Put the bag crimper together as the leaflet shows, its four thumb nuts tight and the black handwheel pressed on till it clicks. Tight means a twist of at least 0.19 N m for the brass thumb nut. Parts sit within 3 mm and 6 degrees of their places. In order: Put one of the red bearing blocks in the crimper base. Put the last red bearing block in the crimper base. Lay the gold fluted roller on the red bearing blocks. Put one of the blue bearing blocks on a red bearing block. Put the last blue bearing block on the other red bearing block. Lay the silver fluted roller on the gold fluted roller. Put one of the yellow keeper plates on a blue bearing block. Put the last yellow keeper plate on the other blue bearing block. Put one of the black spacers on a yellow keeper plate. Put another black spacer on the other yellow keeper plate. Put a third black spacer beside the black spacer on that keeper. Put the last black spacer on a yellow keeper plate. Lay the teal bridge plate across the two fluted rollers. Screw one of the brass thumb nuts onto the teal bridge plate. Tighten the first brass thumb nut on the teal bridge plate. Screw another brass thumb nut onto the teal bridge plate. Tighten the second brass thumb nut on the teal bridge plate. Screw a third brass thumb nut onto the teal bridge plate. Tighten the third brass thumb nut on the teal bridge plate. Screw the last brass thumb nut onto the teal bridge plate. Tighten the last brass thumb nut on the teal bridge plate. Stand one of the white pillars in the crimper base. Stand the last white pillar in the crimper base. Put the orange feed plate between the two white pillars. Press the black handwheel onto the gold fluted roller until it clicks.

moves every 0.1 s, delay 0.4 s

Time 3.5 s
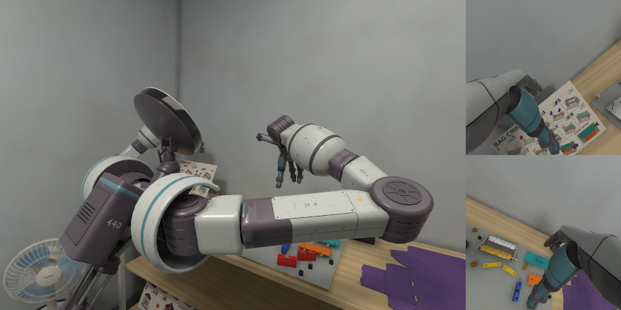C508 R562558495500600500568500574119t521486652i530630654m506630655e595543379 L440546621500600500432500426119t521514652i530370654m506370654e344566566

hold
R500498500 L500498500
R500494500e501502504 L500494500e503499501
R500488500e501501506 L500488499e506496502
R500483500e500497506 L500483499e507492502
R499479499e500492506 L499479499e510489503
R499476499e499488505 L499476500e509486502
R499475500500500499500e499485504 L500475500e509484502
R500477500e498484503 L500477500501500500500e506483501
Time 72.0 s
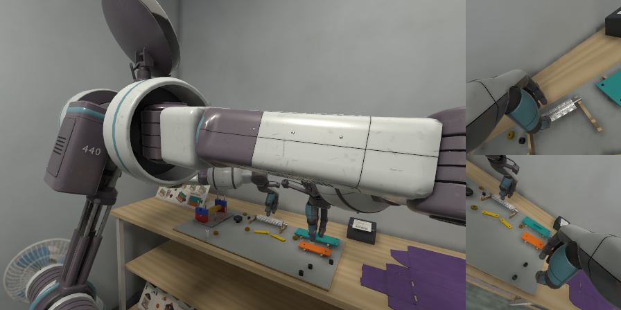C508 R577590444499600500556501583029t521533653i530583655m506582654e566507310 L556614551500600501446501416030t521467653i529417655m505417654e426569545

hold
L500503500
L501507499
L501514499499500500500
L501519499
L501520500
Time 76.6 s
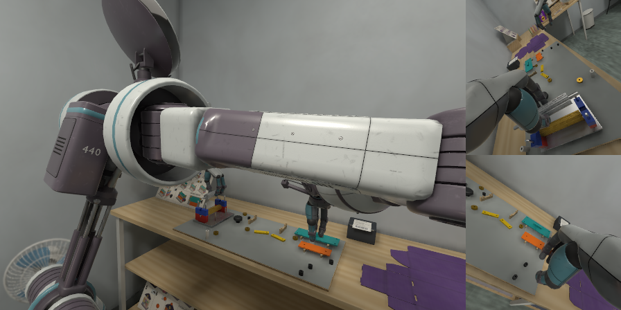C508 R577591444499600500556500583029t521533653i530583655m506582654e566508310 L476598563501600500415501553023t521465653i530422655m506421654e346537557

hold
hold
hold
L501500500
L502501500500499500500
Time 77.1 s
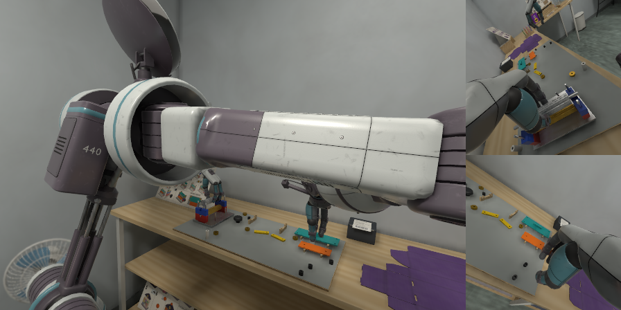C508 R577591444499600500556501583029t521533653i530583655m506582654e566508310 L475604564500600500416500555023t521465653i530422655m506421654e347538557

L502501499501498500500
L501501499
L500502500
L500503500
L500504500
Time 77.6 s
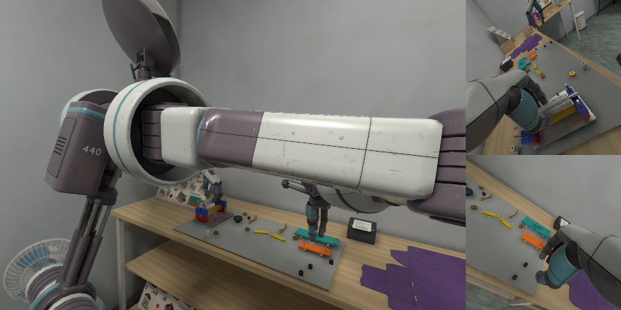C508 R577591444499600500556501583029t521533653i530583655m506582654e566508310 L476604564500600500415500553023t521465653i530422655m506421654e347539557

L500505500
L500505500
L500505499
L500504500
L500504500
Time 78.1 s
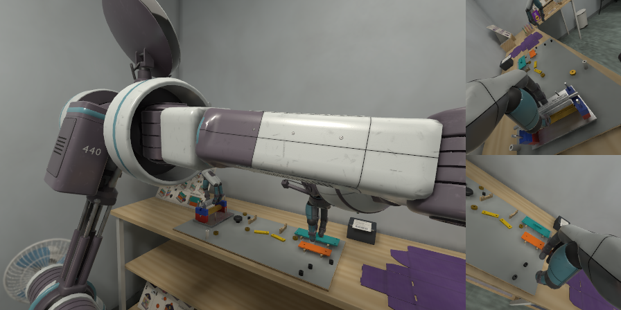C508 R577590444499600500556501583029t521533653i530583655m506582654e566508310 L476607564500600501415500553023t521465653i530422655m506421654e347539557

L500504500
L500505500
L500505500
L500505500
L500503500
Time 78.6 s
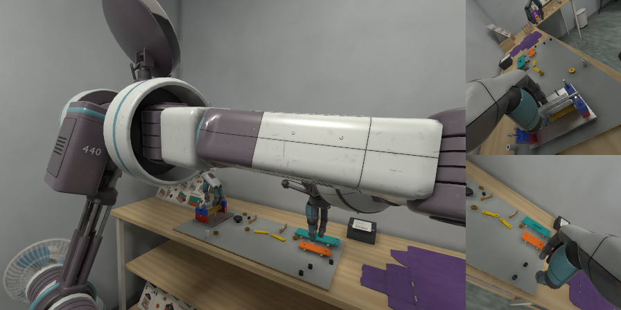C508 R577590444499600500556501583029t521533653i530583655m506582654e566508310 L476609564500600501415500553023t521465653i530422655m506421654e347540557

L500499500
hold
hold
hold
hold
hold
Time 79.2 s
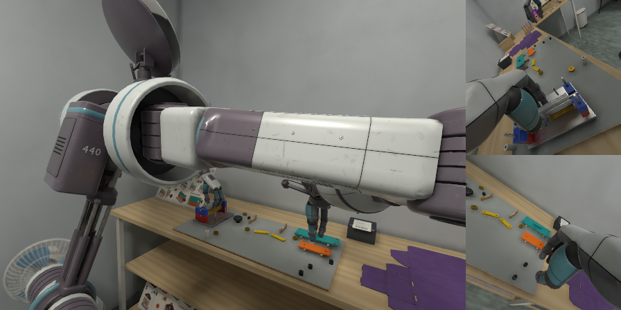C508 R577590444499600500556501583029t521533653i530583655m506582654e566508310 L476611564500600501415500553023t521465653i530422655m506421654e347541556

hold
Rt500498501i499503501m500499499
Rt500488502i498515502m501489493
Rt500473503i495527502m502474470
Rt500460499i493538498m502474451
Rt501468498i494528497m502485451
Rt500478496i496519496m501497470
Rm500500487
hold
Rm500500498
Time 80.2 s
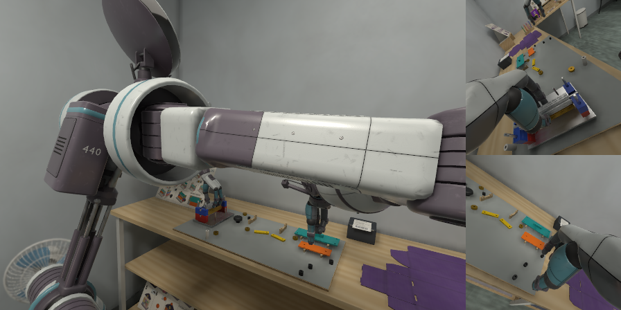C508 R577590444499600500556501583064t521501655i524617656m508555614e566508310 L476611564500600501415500553023t521465653i530422655m506421654e347541556

hold
hold
hold
hold
R498505511500501500500t500509502i499497501 L500500500t502484496i499511497m501506498
R496511522500502500500t500513502i499493501 Lt500498500i500501500m500501500
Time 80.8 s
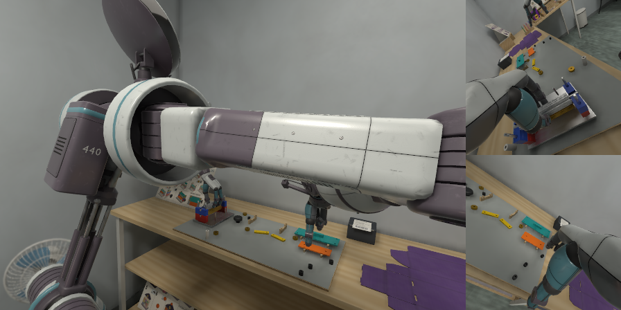C508 R577590444499600500556501583084t521486652i522627654m508554593e566508310 L476611564500600501415500553023t521465653i530422655m506421654e347541556

R495517534500503500500t500515502i500490501 Lt500501500i500499500m500499500
R494520541500504500500t500513500i500490500
R493521545500505500500t500510500i500493499 Lt500500499i500499500m500499500
R492522544500505499500t500509500i500494499 Lt500501500m500499500
R492521544500504499500t500508498i500492500e521509558 Lt500504500i500496500m500495500
R493521544501504499500t501510491i500491496e518508556 L500498501t500507500i500491499m500492499
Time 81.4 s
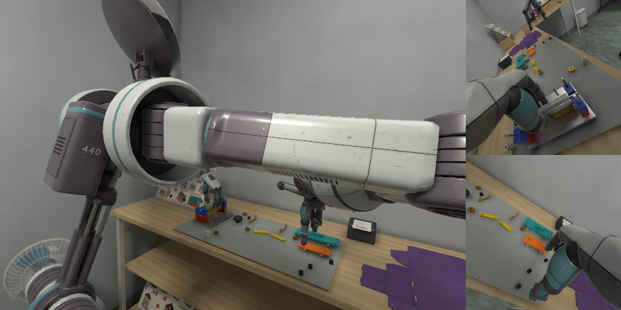C508 R575597456499600500559501580062t521502654i521615656m508554593e575509325 L476611564500600501415499553027t521467653i530420655m506419655e347541556

R493521544501505500500t502510486i501490490 L498489502500498499500t500505500i500492499m500494499
R492522543500505500500t502510482i502490485 L494479505499495500500t500502500i500496500m500497500
R493520544500504499500t502507487i503491484 L486468511500490500500
R492521543500504499500t501507493i503491490 L479464516500485500500t501499500
R492522543501504499500t500506498i502491495 L475463520500481499500
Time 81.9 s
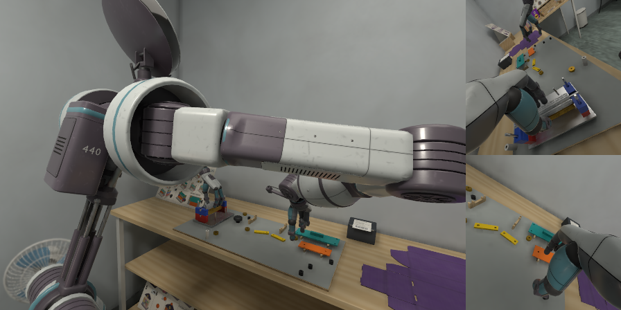C508 R571609479499600500566501575039t523518646i522601651m508554593e586514355 L476610564500600501415500552040t521473653i530412654m506412654e347541556

R493522540501504499500t500505500i501496499 L474464521499480499500
R495523529501503500500t500501500i500496500e497514536 L474465521499480500500
R498520517501502500500t500499500 L476467520500481500500
R500512507t500501500 L481479516500485500500
Rt500500499 L486494510500490500500
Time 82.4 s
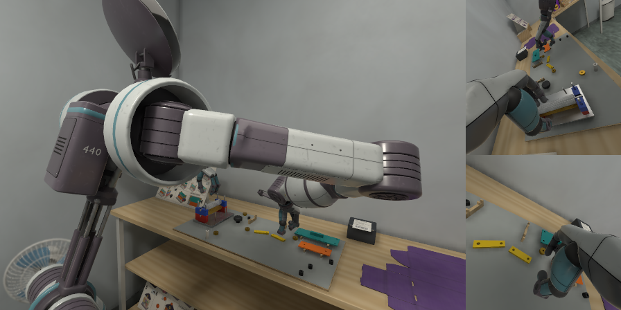C508 R566620502499600500572501570021t524529633i525587635m508554593e587523382 L465592572500600500404500527040t521472653i530412655m506412654e333529553

R500500500500500499500t501504499i501495499m500500498 L493500505500495500500
R500499500t500502500i500499500m501500500
Rt500503500i500497499m500500499 L500501501
Rt500501500i500502500m500500501
L500500500
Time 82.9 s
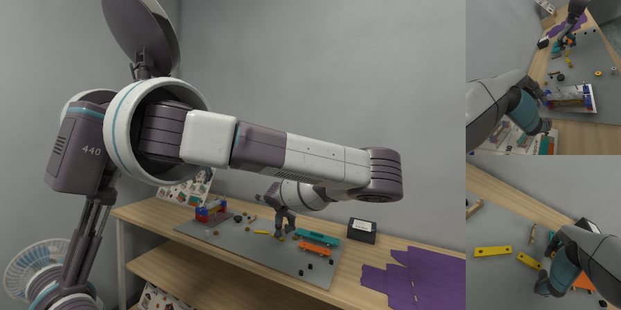C508 R566625507499600500573500568019t524530633i525584635m508554593e586526389 L456583579500600500400500504040t521472653i530412655m506412654e323521549

hold
R501501500
R501503501
R502505501
R501505501
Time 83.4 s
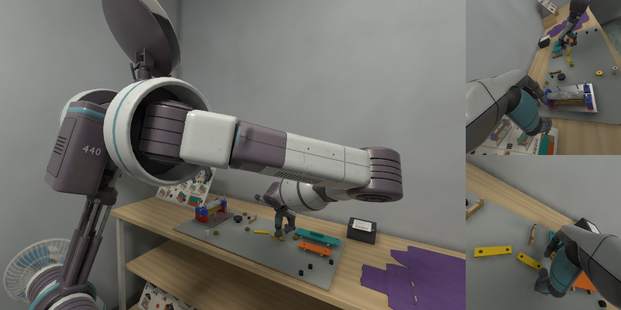C508 R566625507500600500573500568016t524532633i526584635m508554593e586526389 L456583580500600500400500504040t521472653i530412655m506412654e323521549

R501505500
R500505500
R500505500
R500505500
R501505500
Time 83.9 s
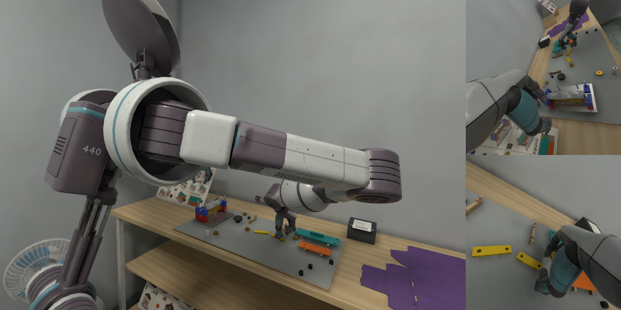C508 R566627507500600500573500568017t524532633i526584635m508554593e586527389 L456583580500600500400500504040t521472653i530412655m506412654e323521549

R500506500
R500505500
R500505500
R500505500
R500505500
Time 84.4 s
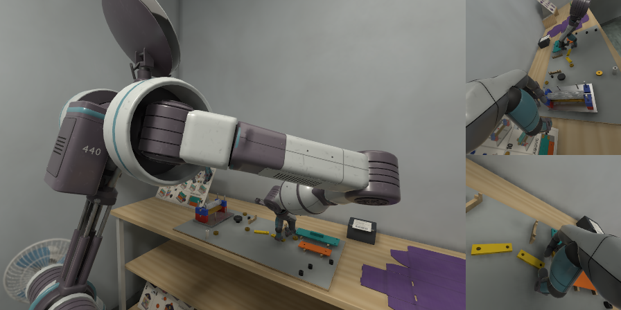C508 R567630507500600500573500568017t524532633i526584635m508554593e586528390 L456583580500600500400500504040t521472653i530412655m506412654e323521549

R500505500
R500505500
R500500500
Ri499501501
Ri499501501
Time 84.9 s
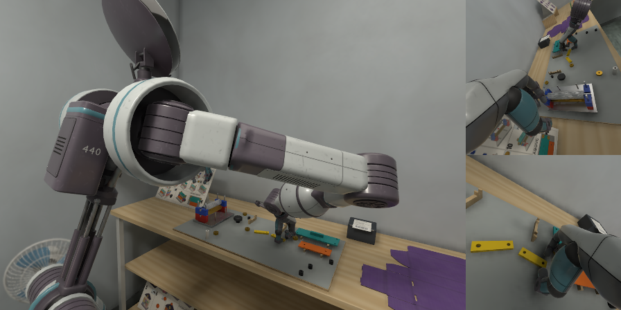C508 R567633507500600500573500568016t524532633i526584634m508554593e585530390 L456583580500600500400500504040t521472653i530412655m506412654e323521549

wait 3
Ri500500501
Rt500504501i501496501
Ri501495500
Rt500504500
Ri500495500
Ri500495501
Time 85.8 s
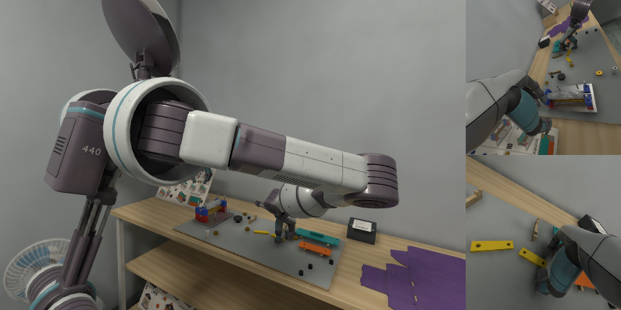C508 R567632507500600500573500568016t524532633i525584635m508554593e585530390 L456583580500600500400500504040t521472653i530412655m506412654e323521549

Rt499501500i500496500
Rt500502500i501495500
Rt500503500i501495500
Rt500504500i501495500
Rt500502499i500498499m500500499
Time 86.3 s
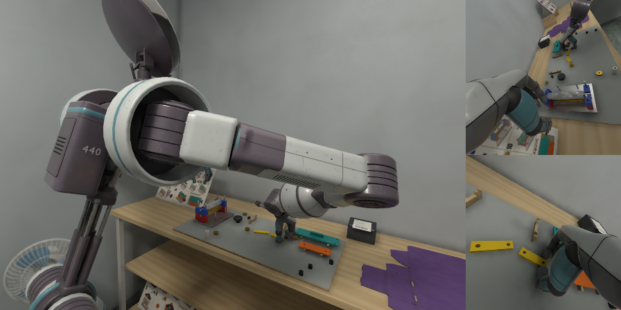C508 R567632507500600500573500568008t524537633i526577636m508554593e585530390 L456583580500600500400500504040t521472653i530412655m506412654e323521549

Rt501507497i501494496m500500496
R499501500t502511495i502490494
R496493501t501511495m500500496
R490482504500499500500t501512495i502488494m500500496
R478476509501498500500m500500496
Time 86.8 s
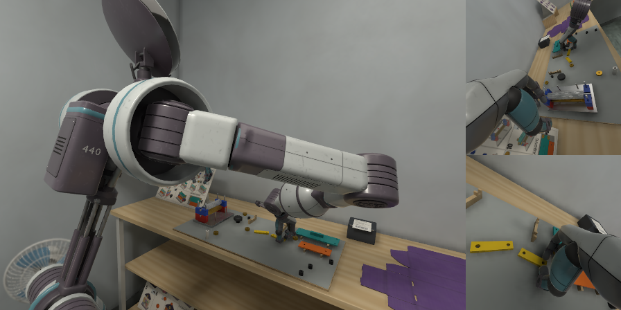C508 R567632507500600500573500568005t524539633i527574635m508554592e585530390 L456583580500600500400500504040t521472653i530412655m506412654e323521549

R464478515500497500500t501512495m500500496
R454481518500497500500m500500496
R452482520500497500500e496497532
R453483519500497501500m500500496
R453483519500496501500
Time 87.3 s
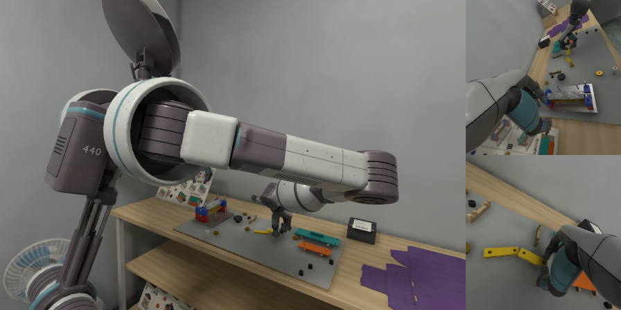C508 R555624511500600501571500571004t524539633i527574635m509554584e585528393 L456583580500600500400500504040t521472653i530412655m506412654e323521549

R453483518500496500500
R453483518500496500500m500501498
R453483519500497500500
R453483519499497501500
R452483519500496501500
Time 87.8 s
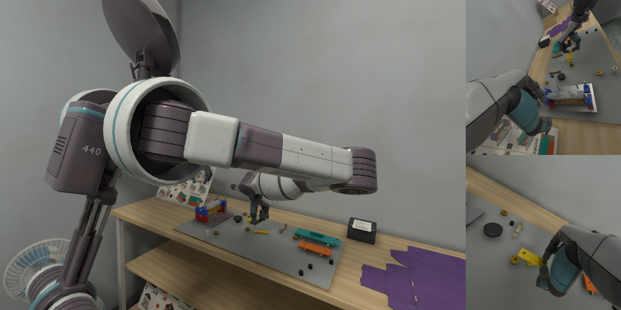C508 R533615520499600501567500574004t524539633i527574635m509555580e582528410 L456583580500600500400500504040t521472653i530412655m506412654e323521549

R453482519500496500500
R453483519500497500500e482495542
R453483519500497500500
R453483519500496500500
R453482519500496500500
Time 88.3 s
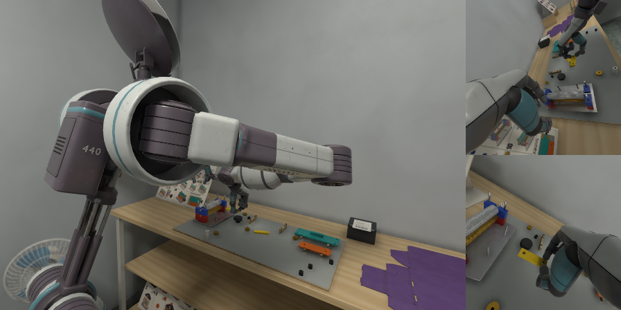C508 R508606530498600501562500578005t524539633i527574635m509556579e575528430 L456583580500600500400500504040t521472653i530412655m506412654e323521549

R453485519500496501500
R453490519500497501500
R464501514500498500500
R479513508501498500500
R493515503
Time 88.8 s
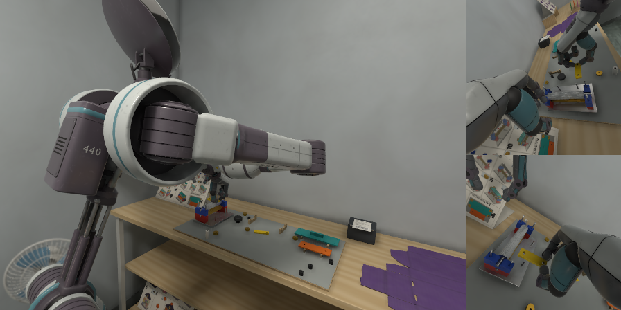C508 R483597539498600501557500582005t524539633i527574635m509556579e562525451 L456583580500600500400500504040t521472653i530412655m506412654e323521549

R500508500
hold
hold
hold
R500501500500501500500
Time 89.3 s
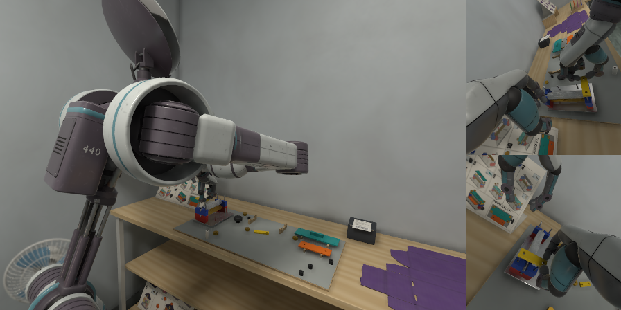C508 R472601543498600501555500584005t524539633i527574635m509556579e555528459 L456583580500600500400500504040t521472653i530412655m506412654e323521549

R500501500499502501500
R500501499499502501500
R500500500499502501500
R499501500499502501500
R499501500499502500500
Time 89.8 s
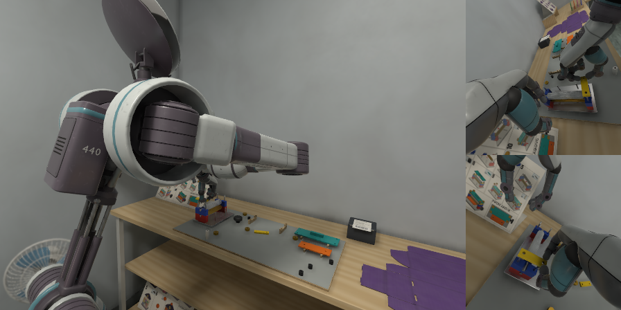C508 R472601543497600501556501583005t524539633i527574635m509556579e555529459 L456583580500600500400500504040t521472653i530412655m506412654e323521549

R499501500499502500500
R500502500
R500503500
R500505499
R500506500
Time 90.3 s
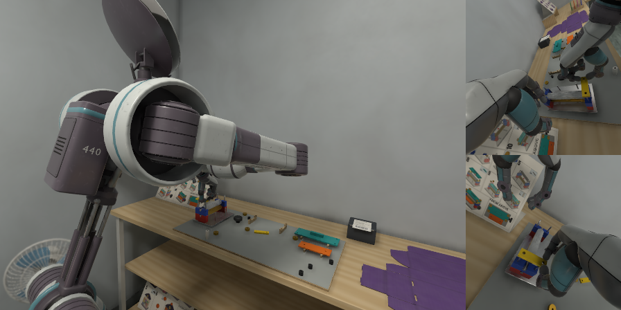C508 R472601543496600500559503581005t524539633i527574635m509556579e554529459 L456583580500600500400500504040t521472653i530412655m506412654e323521549

R500506500
R500506500
R500506500
R500506500
R500505500
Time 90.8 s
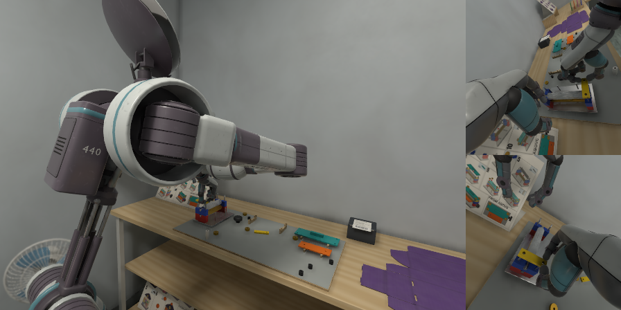C508 R472604543496600499559503581005t524539633i527574635m509556579e554531459 L456583580500600500400500504040t521472653i530412655m506412654e323521549

R500505500
R500506500
R500506500
R500506500
R500506500
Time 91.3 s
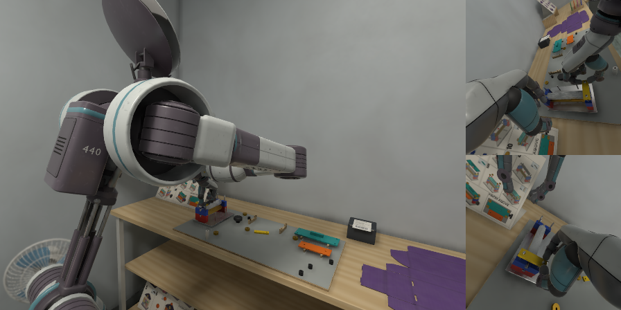C508 R472607543496600499559503581005t524539633i527574635m509556579e554532459 L456583580500600500400500504040t521472653i530412655m506412654e323521549

R500506500
R500506500
R500506500
R500506500
R500506500
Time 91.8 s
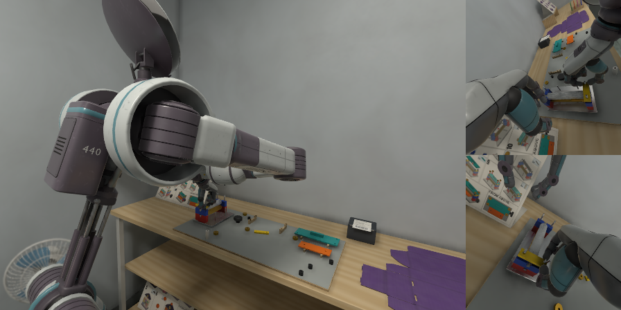C508 R472610543496600499559503581005t524539633i527574635m509556579e553534459 L456583580500600500400500504040t521472653i530412655m506412654e323521549

hold
R500500500
R500500500
hold
hold
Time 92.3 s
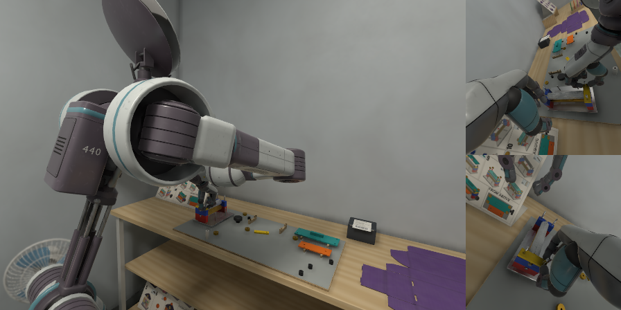C508 R472612543496600500559502581005t524539633i527574635m509556579e553535459 L456583580500600500400500504040t521472653i530412655m506412654e323521549

hold
hold
Rt501510496i502490495 L492496505
Rt501504499i501496499 L484492511
Rt500499500i500501500 L475488517
L470487519
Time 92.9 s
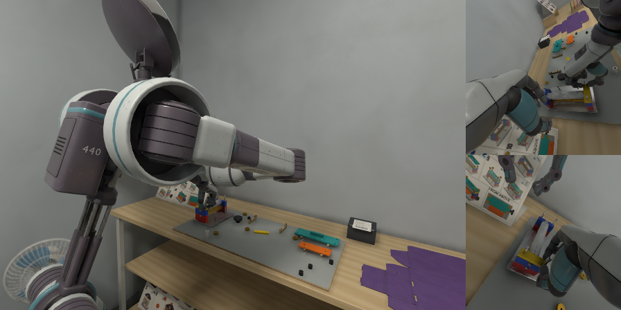C508 R472612543496600499559503581005t524539633i527574635m509556579e553535459 L456583580500600500400500504040t521472653i530412655m506412654e323521549

Rt500499500 L468485521
Rt500499500i500501500 L469485521
Rt500497500i499503500 L475488517
R501499499t500492501i499509499m500499504 L482491513500500501500
R507493498500498500500t500492500i499509499m500499508 L491496506
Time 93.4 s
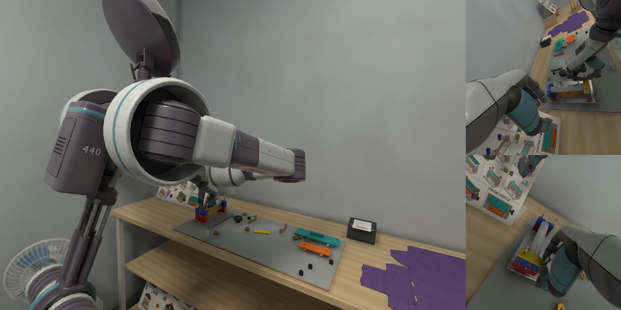C508 R472612543496600499559503581007t524538633i527575635m509556579e553535459 L443577588501600500400500504040t522472653i530412655m506412654e316514544

R516487496500497500500t500496500i499506500m500498509 L497499502
R530492493500495500500m500500509 L500500500
R543501489500493500500t500501500m500500506
R549507487500491500500t500501500m500501504
R550508487500491500500m500500502
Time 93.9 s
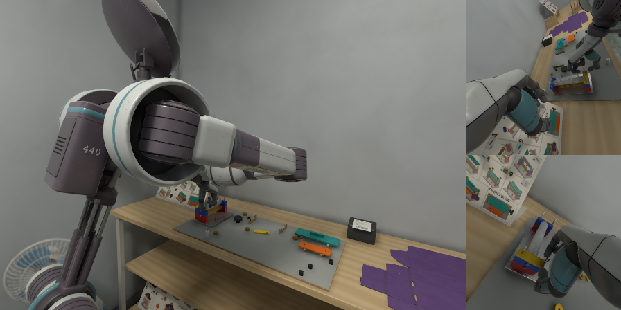C508 R475610542496600499557503582018t524530633i526584635m509554586e556532457 L435573593500600500400500504040t522472653i530412655m506412654e312510541

R548509487500491500500
R548509487501491500500m500500501
R548509487501491500500
R549509487500491500500
R549509488500491500500
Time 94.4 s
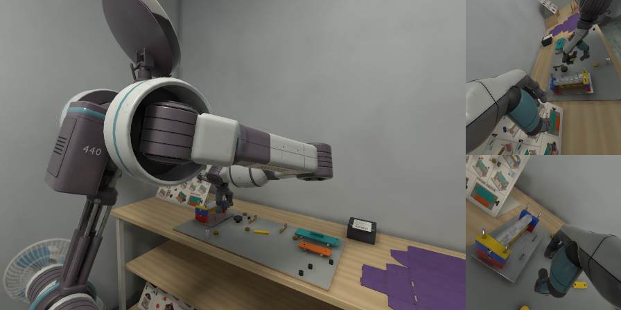C508 R499612536497600499544502590017t524531633i525585635m509554592e571527437 L435573593500600500400500504040t522472653i530412655m506412654e312510542

R548509488500492500500
R548509488501492500500
R548508488501491500500e510487469
R549510487500491499500e509486473
R546510488500492499500e507488477
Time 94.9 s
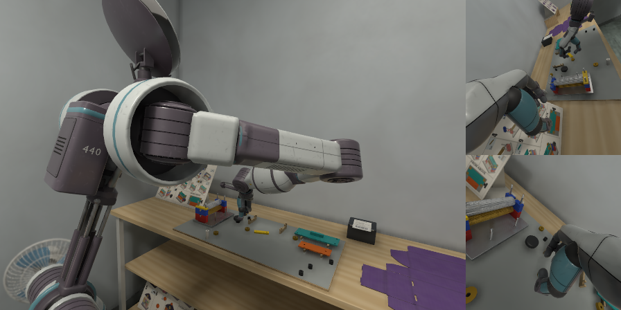C508 R524617530499600499529502596017t524532633i525585635m509554593e581522416 L435573593500600500400500504040t522472653i530412655m506412654e312510542

R534515491500494500500e504496485
R521514496e501500492
R508511498500499500500
hold
hold
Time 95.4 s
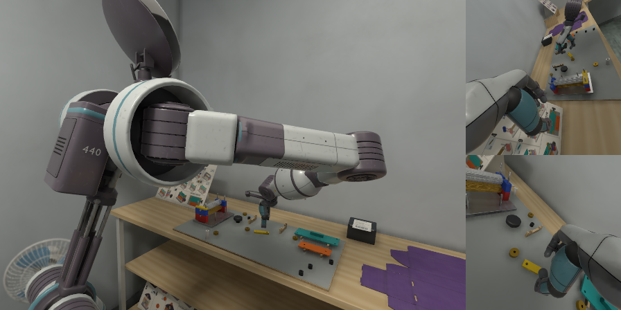C508 R549623524500600500514500599017t524532633i525585635m509554593e585517403 L435573593500600500400500504040t522472653i530412655m506412654e312511542

R500500500
hold
R501502501
R501504501
R500505502
R500505501501500500500
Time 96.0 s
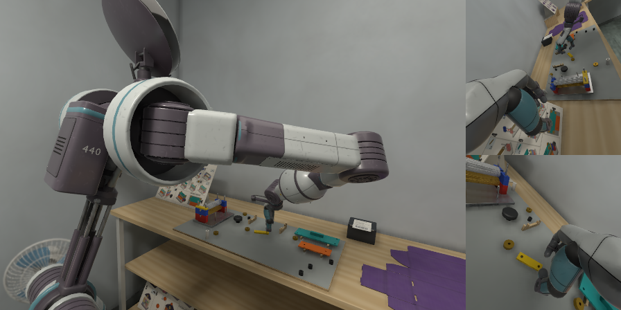C508 R550625524500600499514501599017t524532633i525585635m509554593e585518403 L435573593500600500400500504040t522472653i530412655m506412654e312510542

R500505501
R500506500
R500505501
R500505500
R500505500
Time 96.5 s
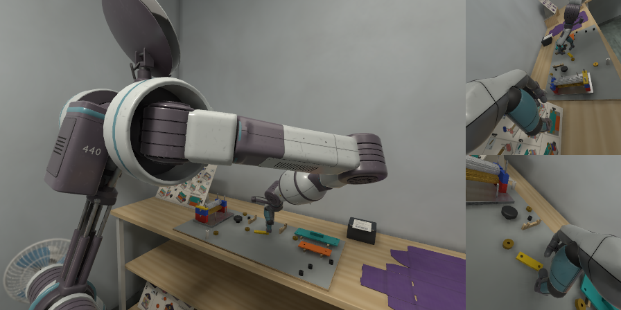C508 R550627524500600500514500599017t524532633i525585635m509554593e585520403 L435573593500600500400500504040t522472653i530412655m506412654e312510542

R500505500
R500505500
R500505500
R500506500
R500506500
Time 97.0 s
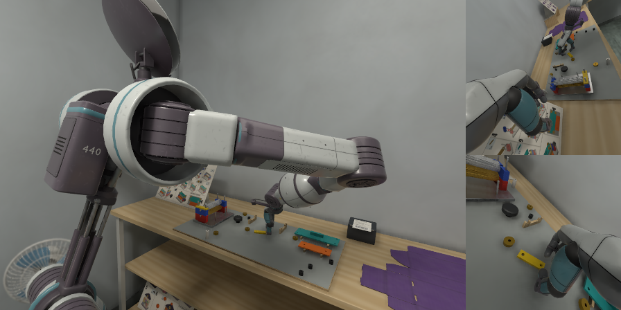C508 R550630525500600500514500599017t524532633i525585635m509554593e585522404 L435573593500600500400500504040t522472653i530412655m506412654e312510542

R500505500
R500500500
hold
hold
R500500500
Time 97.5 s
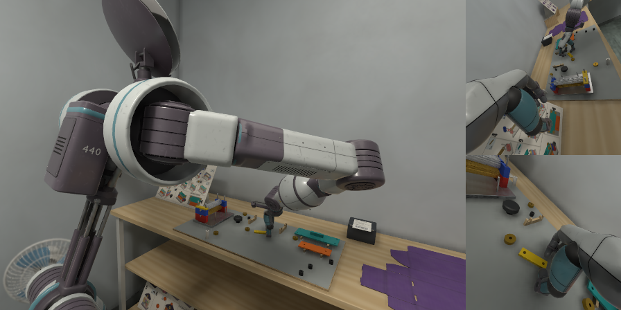C508 R550633525500600500514500599017t524532633i525584635m509554593e584523404 L435573593500600500400500504040t522472653i530412655m506412654e312510542

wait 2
Rt500502500i500499500
Rt500505500i500495500
hold
Ri501495500
Ri501495500
Rt500501500i501495500
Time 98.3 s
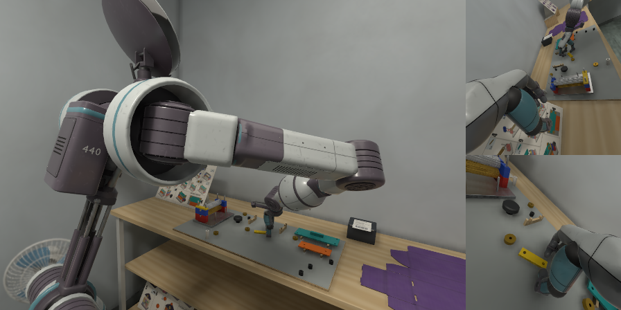C508 R550632525500600500514500599015t524533633i526583635m509554593e584523404 L435573593500600500400500504040t522472653i530412655m506412654e312510542

Rt500502500i500495500
Rt500503500i500495500
Rt500500499i499500500
Rt501503498i501497498m500500499
Rt501507496i502493496m500500496
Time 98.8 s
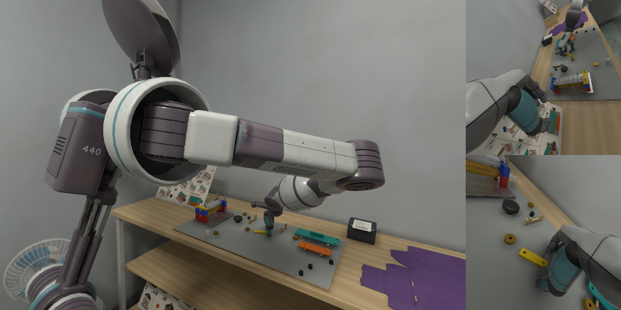C508 R550632525500600500514500599007t524537633i527575635m509554593e584523404 L435573593500600500400500504040t522472653i530412655m506412654e312510542

Rt501511495i502489494
R499498500t501510496m500500496
R496488504500501500500t501512496i502488495m500500496
R491478510500502500500m500500496
R480472521500505500500m500500496
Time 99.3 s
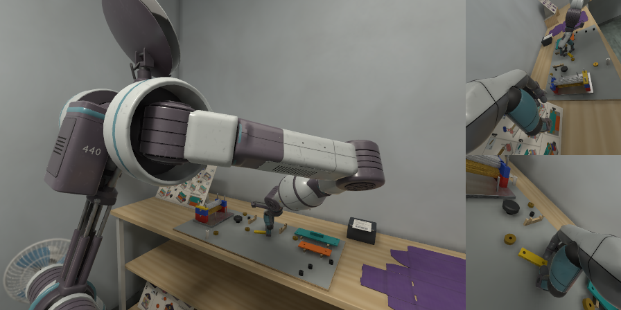C508 R550633525500600500514500599005t524539632i527574635m509554590e584523404 L435573593500600500400500504040t522472653i530412655m506412654e312510542

R469473530500507500500m500500496
R464474536500508500500e490497539
R464475537500508500500m500500496
R464475536500508500500
R465476535500508500500
